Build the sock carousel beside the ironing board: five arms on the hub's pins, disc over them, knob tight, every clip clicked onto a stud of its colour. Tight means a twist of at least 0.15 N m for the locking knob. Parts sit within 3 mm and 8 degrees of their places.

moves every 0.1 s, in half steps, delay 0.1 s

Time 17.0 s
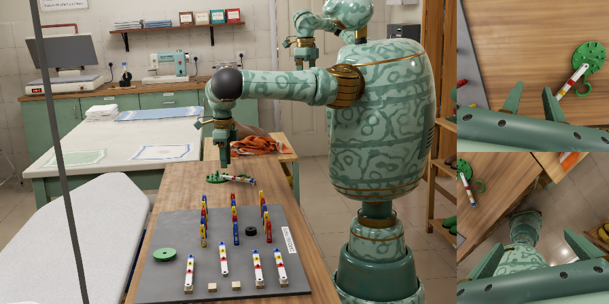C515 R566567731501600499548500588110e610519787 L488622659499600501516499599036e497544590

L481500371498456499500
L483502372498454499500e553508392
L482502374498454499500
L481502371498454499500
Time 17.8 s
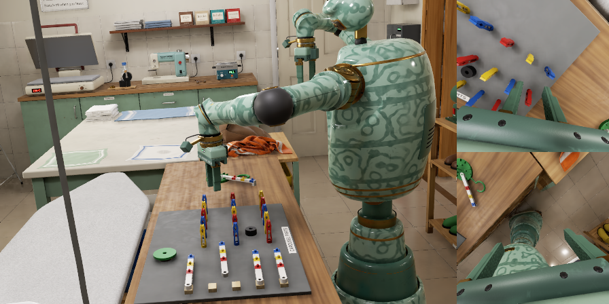C515 R566567731501600499548500588110e610519787 L480622605500600501451499587036e526555549

L481502371497454498500
L483502372497456501500
L483502372497456501500e550528478
L483500372498456499500
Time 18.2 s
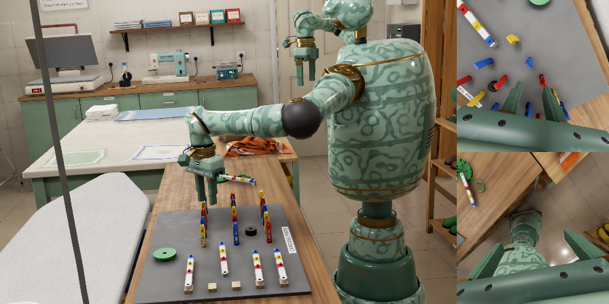C515 R566567731501600499548500588110e610519787 L476622577500600501425499566036e539561542

L483502372498454499500
L483502372497454501500
L482502374497456501500e508508498
L483504372498456499500
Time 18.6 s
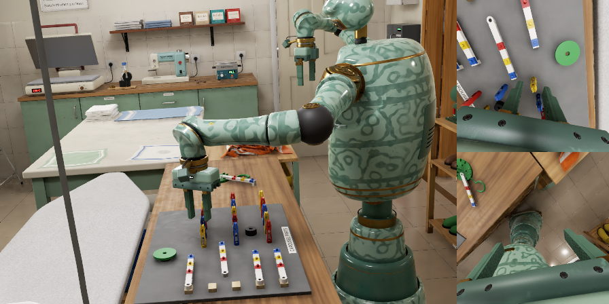C515 R566567731501600500548500588110e610519787 L471622550500600501407500538036e543563541

L482506374498456499500
L483514382497458501500
L485522395497462501500
L488528416497470501500
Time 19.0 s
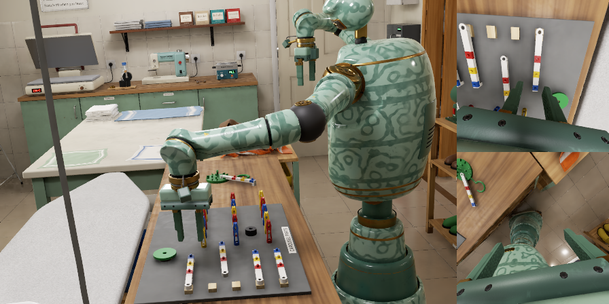C515 R566567731501600500548500588110e610519787 L467625525501600502400501508036e536560543

L491530437496478502500
L493526462496488502500
L496520483
L499512494497498501500
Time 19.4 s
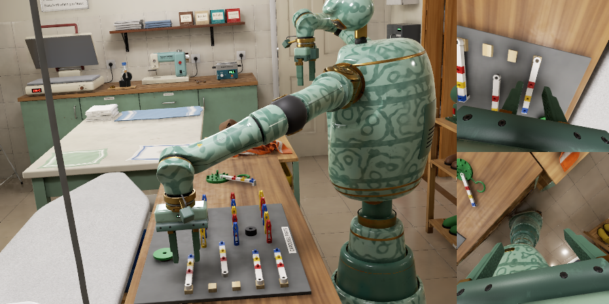C515 R566567731501600500548500588110e610519787 L466631517500600501400500497036e528557548

hold
hold
L501498498
L501500498
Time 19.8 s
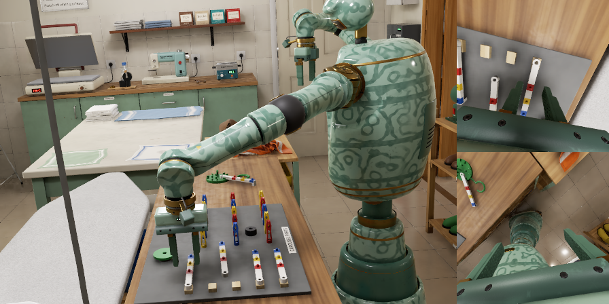C515 R566567731501600500548500588110e610519787 L466632516500600500400500497036e528557548

L502508501
L502518501
L502530501
L502538501
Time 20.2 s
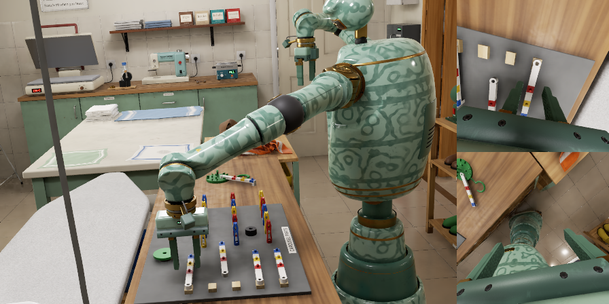C515 R566567731501600500548500588110e610519787 L466636516500600500400500497036e527557549

L502532501499500502500e490510508
L500520500e500512504
L501510498
L500502500
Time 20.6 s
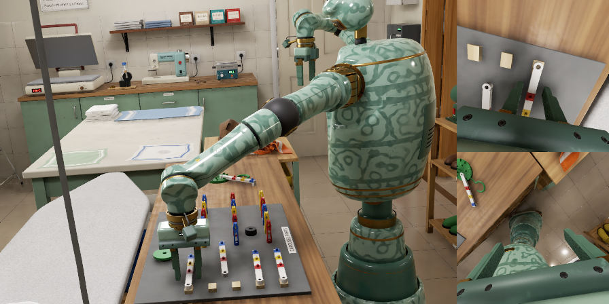C515 R566567731501600500548500588110e610519787 L467642517500600500400500497036e525559550

hold
hold
L500500500500500500464
hold
L503498499
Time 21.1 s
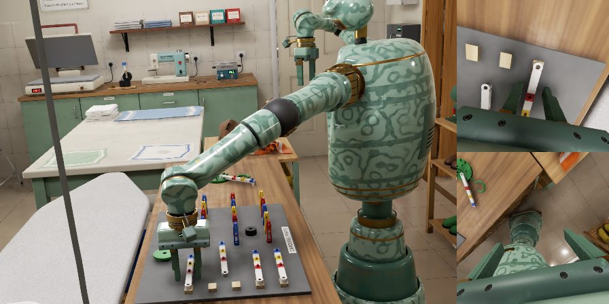C515 R566567731501600500548500588110e610519787 L466642517500600500400500497013e525559550

L503498499
hold
L500490500
L500476500
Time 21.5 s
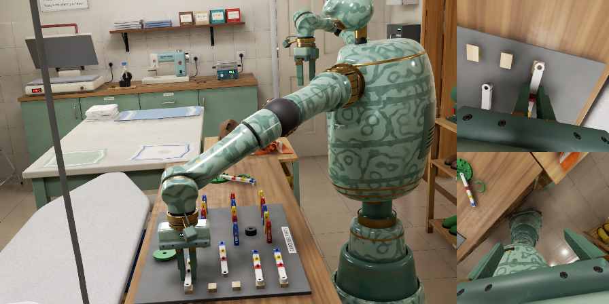C515 R566567731501600500548500588110e610519787 L467641517500600500400500497013e526559550

L501456503
L505440508501502498500
L508436539501506498500
L513438573501510498500
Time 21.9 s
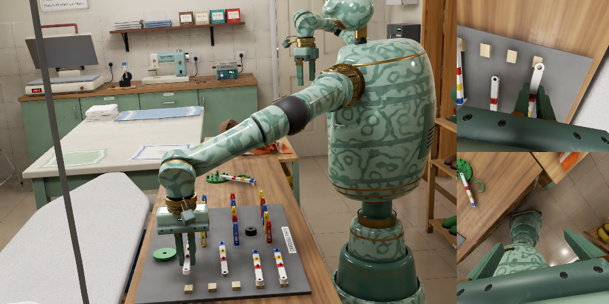C515 R566567731501600500548500588110e610519787 L467629520500600500400500499013e533557545

L514452597500512500500
L515472612500516500500
L517486621501518498500
L518494623501516498500
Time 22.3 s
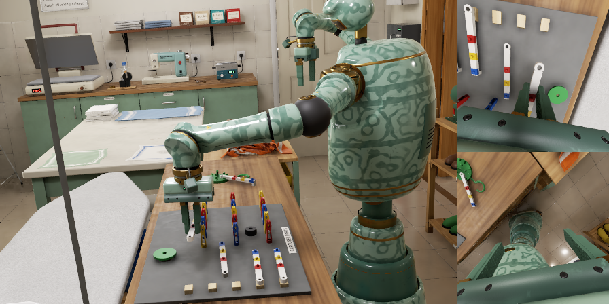C515 R566567731501600500548500588110e610519787 L470622543499600499401499510013e543558540

L517498625503516499500
L517500625504518498500
L517500625502518497500
L519500625501518498500
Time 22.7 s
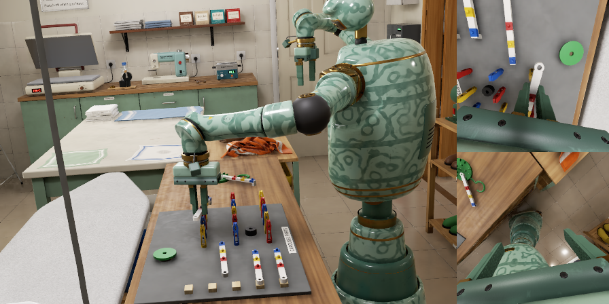C515 R566567731501600500548500588110e610519787 L473621570500600499403500522013e540556541

L518500626503518499500
L517500625503516499500
L518502626501516498500
L517500625501518498500
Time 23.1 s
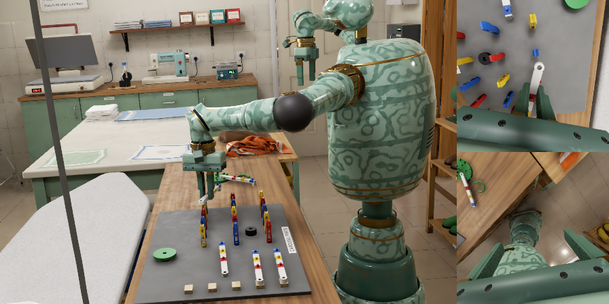C515 R566567731501600500548500588110e610519787 L477622597500600499406500535013e529555547

L518500623500518500500
L518500623502516501500e430492560
L518500623503516499500e430486567
L518498623501518498500e431488577
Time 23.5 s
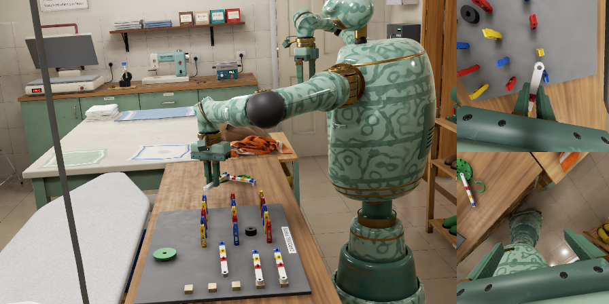C515 R566567731501600500548500588110e610519787 L481622624500600500411500546013e513554560

L518498623500518500500
L518498623502516501500
L518500623502516501500
L516500622503518499500
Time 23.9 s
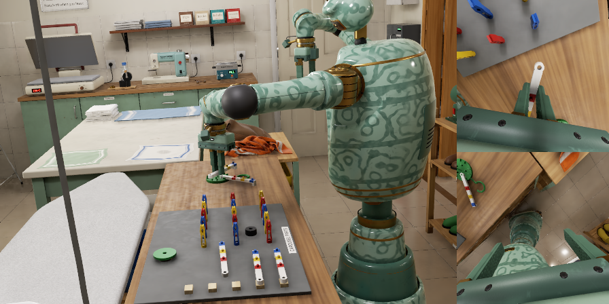C515 R566567731501600500548500588110e610519787 L485622651500600499418500557013e500553581

L516500622503518499500
L517498621502516501500
L519500622502516501500
L518502623502518501500
